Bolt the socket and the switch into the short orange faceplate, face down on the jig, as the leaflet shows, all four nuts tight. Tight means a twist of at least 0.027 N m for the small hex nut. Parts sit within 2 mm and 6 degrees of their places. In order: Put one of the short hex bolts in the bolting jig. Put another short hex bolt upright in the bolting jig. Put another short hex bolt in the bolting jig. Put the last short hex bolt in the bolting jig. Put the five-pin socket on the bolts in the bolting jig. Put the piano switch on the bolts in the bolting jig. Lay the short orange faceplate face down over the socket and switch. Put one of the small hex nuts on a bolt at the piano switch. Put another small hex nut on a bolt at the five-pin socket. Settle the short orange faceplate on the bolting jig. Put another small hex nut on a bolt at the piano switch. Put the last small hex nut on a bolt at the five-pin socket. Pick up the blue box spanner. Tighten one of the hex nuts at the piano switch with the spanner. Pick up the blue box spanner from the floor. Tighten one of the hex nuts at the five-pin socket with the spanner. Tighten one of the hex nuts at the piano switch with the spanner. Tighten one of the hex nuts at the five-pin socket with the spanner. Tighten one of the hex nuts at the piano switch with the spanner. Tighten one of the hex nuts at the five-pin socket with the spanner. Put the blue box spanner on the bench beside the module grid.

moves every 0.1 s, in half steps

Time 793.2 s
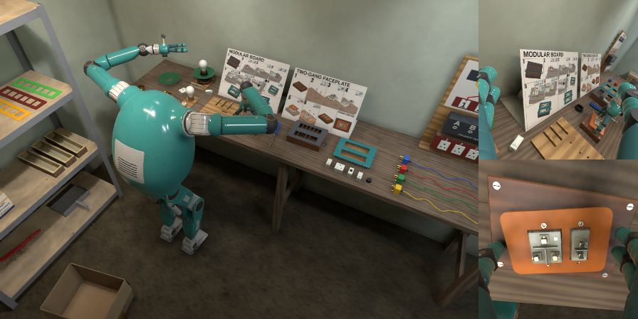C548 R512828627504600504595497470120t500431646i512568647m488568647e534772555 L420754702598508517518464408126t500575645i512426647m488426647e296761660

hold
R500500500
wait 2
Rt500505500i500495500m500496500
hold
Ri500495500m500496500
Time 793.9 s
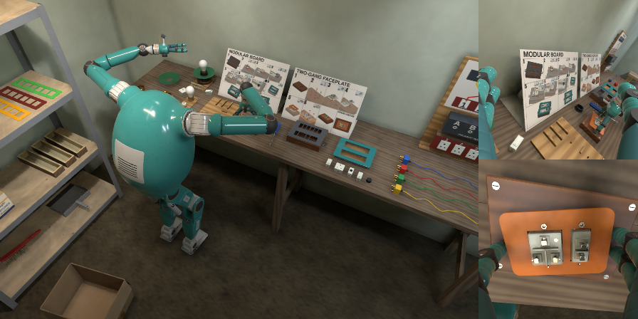C548 R512828627504600504595497470112t500435645i512563647m488564647e534772555 L420754702598508517518464408126t500575645i512426647m488426647e296761660

R501500499499500499500t500503500i500496500m500496500
Rt500503500i500496500m500496500
Ri500496500m500496500
Rt500499500i500495500m500496500
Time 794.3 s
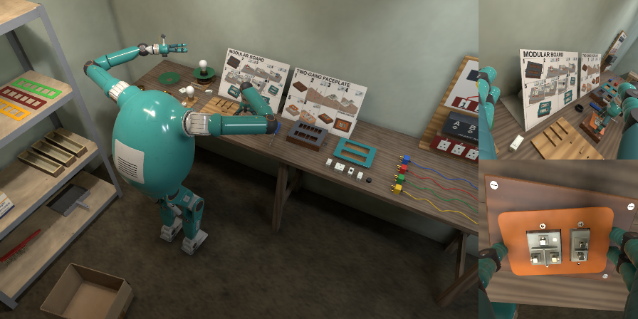C548 R512828627505600504595496470107t500436645i512560647m488560647e534772555 L420754702598508517518464408126t500575645i512426647m488426647e296761660

Ri500501500m500496500
Rt500504501i500499500m500499500
Rt500507501i500498500
hold
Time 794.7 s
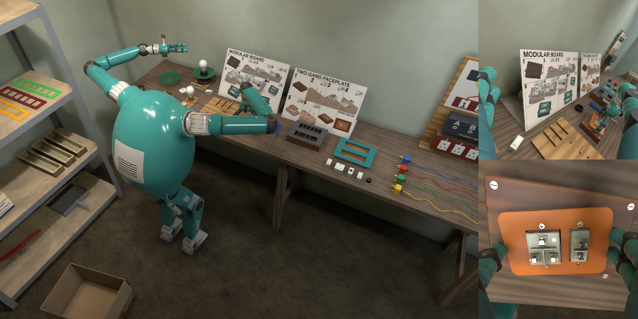C548 R512828627505600504595496470106t500437645i512560646m488560647e534772555 L420754702598508517518464408126t500575645i512426647m488426647e296761660

Rt500507501i500495501m500497501
Rm500496501
Ri500494501m500495501
Rt500505501
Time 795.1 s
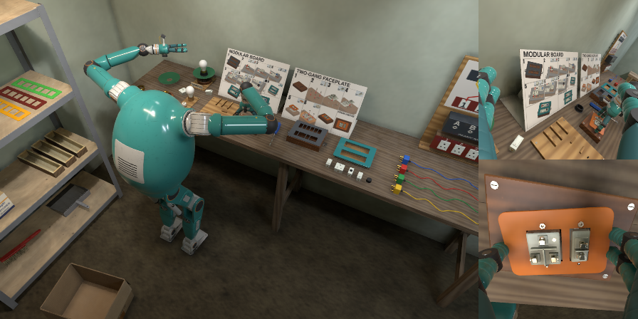C548 R512828627505600504595496470106t500437645i512560647m488560647e534772555 L420754702598508517518464408126t500575645i512426647m488426647e296761660

R501502501500502500500
R501502501500506500500
R501500501500510500500
R501500501500512500500
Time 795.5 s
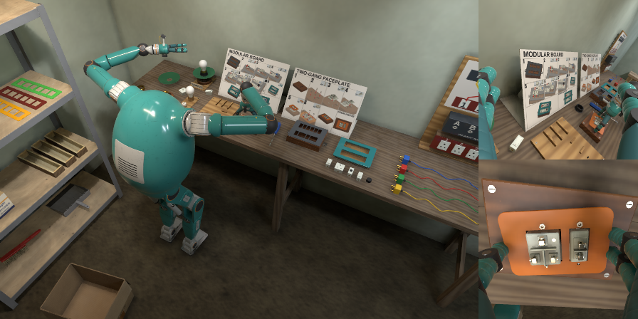C548 R512828627505600503594497465106t500437645i512559647m488560647e534772555 L420754702598508517518464408126t500575645i512426647m488426647e296761660

R501500501500510500500
R501500501500510500500
R503500503501512501500
R503502503501512501500
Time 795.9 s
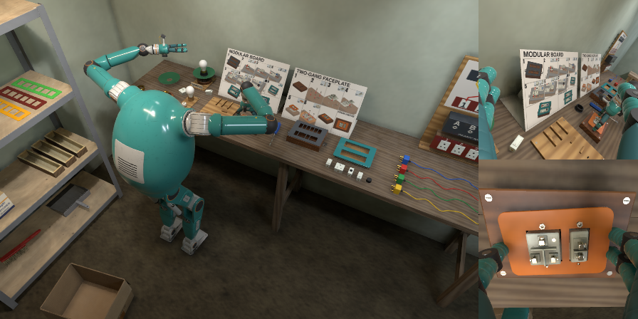C548 R513828628504600503590497457106t500437645i512559647m488559647e534773555 L420754702598508517518464408126t500575645i512426647m488426647e296761660

R501502501500508500500
hold
hold
hold
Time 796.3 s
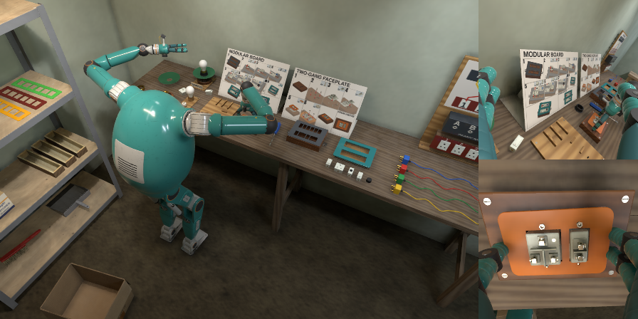C548 R513829628505600503589497455106t500437645i512559647m488559647e534773555 L420754702598508517518464408126t500575645i512426647m488426647e296761660

R501500499499502501500
R503500500499504504500
R503502500500504506500
R500502500499502504500
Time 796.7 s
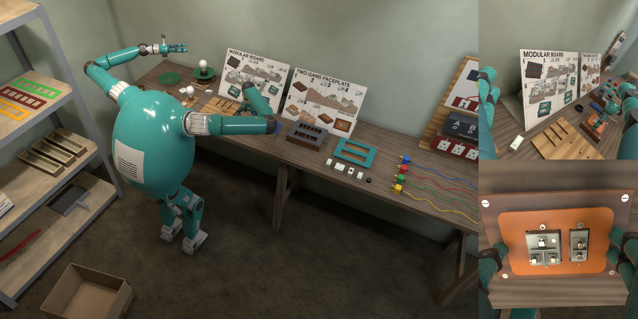C548 R513829628502600503588499453106t500437645i512559647m488559647e534773555 L420754702598508517518464408126t500575645i512426647m488426647e296761660

R500500500499502504500
R501502501499504504500
R503502500
hold
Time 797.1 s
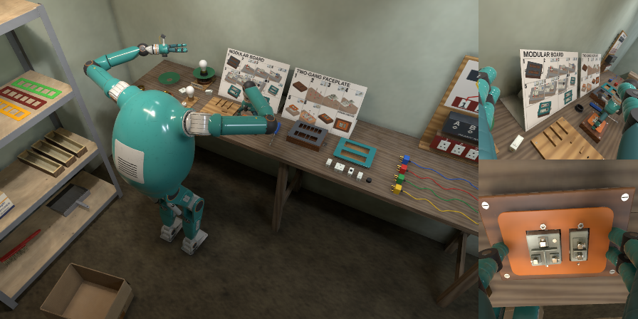C548 R513829628500600501587501452106t500437645i512559647m488559647e534773556 L420754702598508517518464408126t500575645i512426647m488426647e296761660

hold
hold
hold
hold
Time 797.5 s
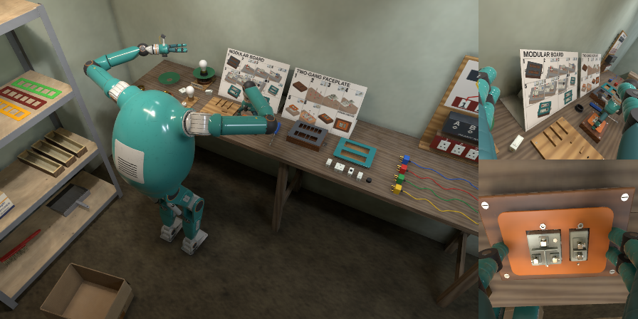C548 R513829628500600501587500452106t500437645i512559647m488559647e534773556 L420754702598508517518464408126t500575645i512426647m488426647e296761660

R500502500500500503500
hold
R499504499500498503500
hold
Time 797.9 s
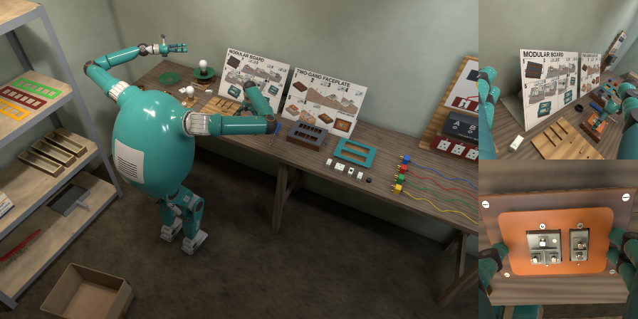C548 R513829628499600501588501452106t500437645i512559647m488560647e534773556 L420754702598508517518464408126t500575645i512426647m488426647e296761660

hold
hold
Rt500503500i500497500m500498500
R500502500t500501500i500499500m500499500
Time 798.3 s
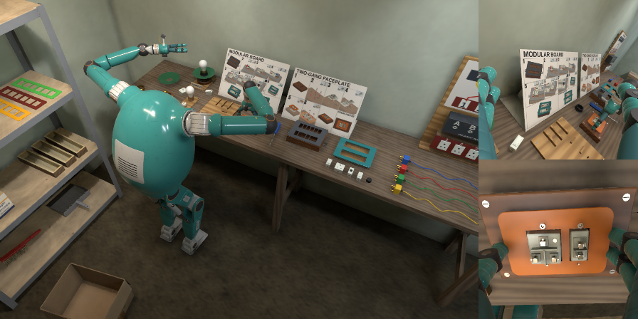C548 R513829628499600501588501452106t500437645i512559646m488560647e534773556 L420754702598508517518464408126t500575645i512426647m488426647e296761660

Rt500499500i500501500m500501500
Rt500497500i500503500m500503500
Rt500496500i500504500m500504500
R501502499t500495500i500507500m500507500
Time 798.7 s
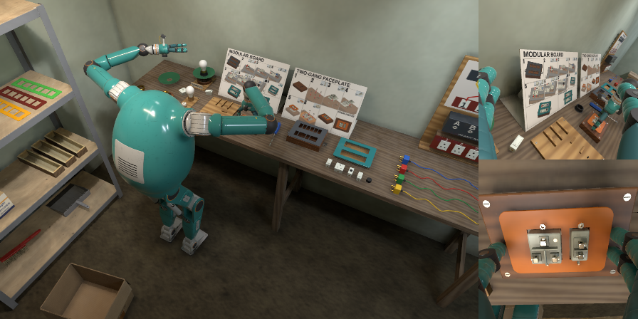C548 R513829628499600501588501452113t500433645i512563646m488562647e534773556 L420754702598508517518464408126t500575645i512426647m488426647e296761660

Rt500497500m500507500
Rm500507500
hold
R500500500
Rt500501501
R500494500
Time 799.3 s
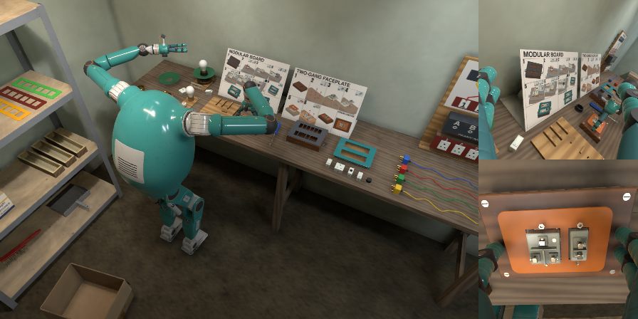C548 R513829628499600501588502452121t500431645i512568646m488570647e534773555 L420754702598508517518464408126t500575645i512426647m488426647e296761660

R500488500m500499500
R500480500m500498500
R500476500
R499478501m500498500
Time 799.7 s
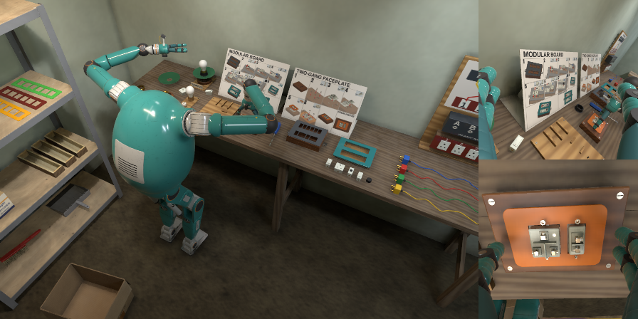C548 R513825628499600501588502452120t500431646i512568646m488568647e534772555 L420754702598508517518464408126t500575645i512426647m488426647e296761660

R499482504m500499500
R493486516
R488488530499500499500
R483494541
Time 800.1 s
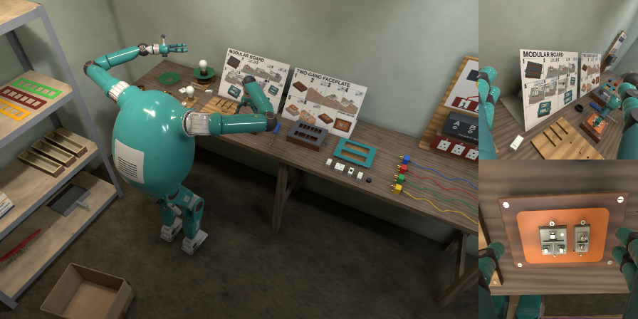C548 R512822631499600501588502452119t500431646i512568646m488567647e533771559 L420754702598508517518464408126t500575645i512426647m488426647e296761660

R483500547
R483504544499500499500
R485508539
R492512523
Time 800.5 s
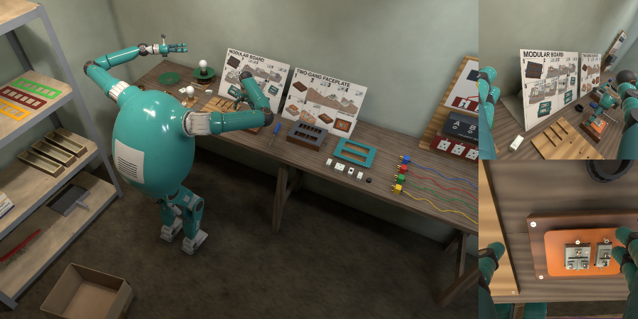C548 R508822641500600500588500452119t500431646i512568646m488567647e530773570 L420754702598508517518464408126t500575645i512426647m488426647e296761660

R497512509
R500508500
hold
hold
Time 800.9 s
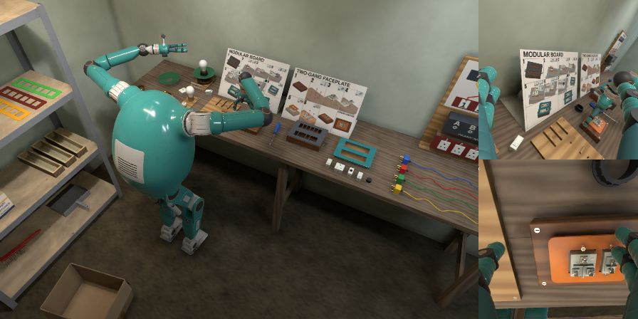C548 R508824642500600500588500452119t500431646i512568646m488567647e529774571 L420754702598508517518464408126t500575645i512426647m488426647e296761660

hold
R500504500
R499508499e501496499
R499508499
R500504500
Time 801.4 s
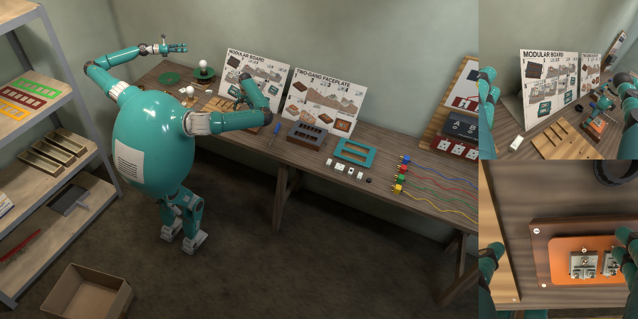C548 R507825641500600500588500452119t500431646i512568646m488567647e529773570 L420754702598508517518464408126t500575645i512426647m488426647e296761660

R500504500
R500506500
hold
hold
